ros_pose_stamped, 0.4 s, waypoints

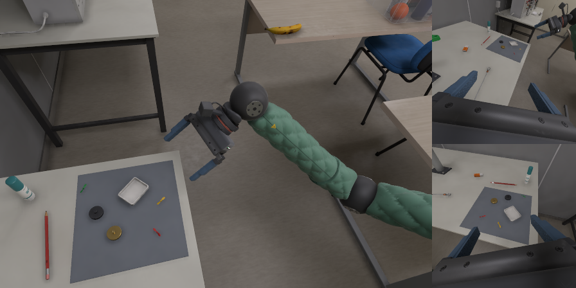R 932 -186 154, 49 64 -59, 86 -46 22, 110. L 628 237 200, 75 -46 -47, -54 -84 -4, 110. Camera 725 120 696, 22 -56 -80, -90 -44 6
right_pose: {position: {x: 0.9315, y: -0.1860, z: 0.1536}, orientation: {x: -0.738, y: -0.499, z: -0.430, w: 0.144}}
right_gripper: {position: 0.1100}
left_pose: {position: {x: 0.6280, y: 0.2367, z: 0.1996}, orientation: {x: 0.820, y: -0.253, z: 0.497, w: 0.128}}
left_gripper: {position: 0.1100}

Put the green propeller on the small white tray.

right_pose: {position: {x: 1.0342, y: -0.1281, z: 0.1295}, orientation: {x: -0.757, y: -0.498, z: -0.395, w: 0.153}}
left_pose: {position: {x: 0.6280, y: 0.2367, z: 0.1996}, orientation: {x: 0.820, y: -0.254, z: 0.497, w: 0.128}}
